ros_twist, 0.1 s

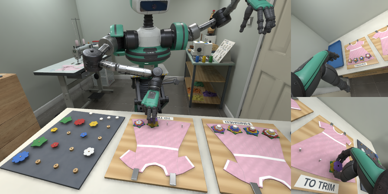R 503 -50 845, 3 -1 -100, 89 -45 3, 33, tips 15 23 124, 24 70 126, 6 71 125, -10 43 56, -22 42 51. L 447 396 1220, 0 0 -100, -100 0 0, 96, tips 15 12 123, 21 -106 124, 4 -106 125, -13 -107 122, -28 -104 102. Base. Camera 1083 -152 1264, -89 10 -45, 13 99 -3

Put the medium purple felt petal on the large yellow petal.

right_twist: {linear: {x: 0.006, y: -0.009, z: -0.017}, angular: {x: 0.00, y: 0.00, z: 0.00}}
right_gripper: {position: 0.018}
right_thumb: {thumb_x: 0.000, thumb_y: 0.000, thumb_z: 0.000}
right_index: {index_x: 0.000, index_y: 0.000, index_z: 0.000}
right_middle: {middle_x: 0.000, middle_y: 0.000, middle_z: 0.000}
right_ring: {ring_x: 0.000, ring_y: 0.000, ring_z: 0.000}
right_little: {little_x: 0.000, little_y: 0.000, little_z: 0.000}
left_twist: {linear: {x: 0.000, y: 0.000, z: 0.000}, angular: {x: 0.00, y: 0.00, z: 0.00}}
left_gripper: {position: 0.096}
left_thumb: {thumb_x: 0.000, thumb_y: 0.000, thumb_z: 0.000}
left_index: {index_x: 0.000, index_y: 0.000, index_z: 0.000}
left_middle: {middle_x: 0.000, middle_y: 0.000, middle_z: 0.000}
left_ring: {ring_x: 0.000, ring_y: 0.000, ring_z: 0.000}
left_little: {little_x: 0.000, little_y: 0.000, little_z: 0.000}
cmd_vel: {linear: {x: 0.000, y: 0.000}, angular: {z: 0.00}}
